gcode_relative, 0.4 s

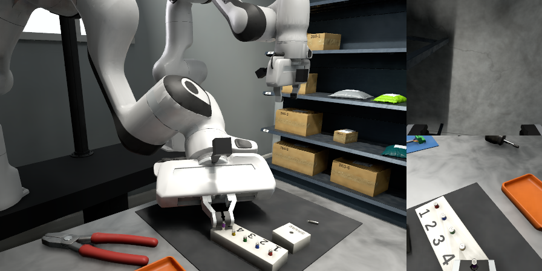R 719 -173 32, 68 -53 -51, -61 -79 0, 4. L 572 314 166, 0 0 -100, 0 100 0, 80. Camera 966 -485 270, -65 71 -26, 74 68 0

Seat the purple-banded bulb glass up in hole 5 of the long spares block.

T1 G91 G1 X-0.5 Y-0.4 Z-0.5 A0.0 B0.0 C0.0 S14.0
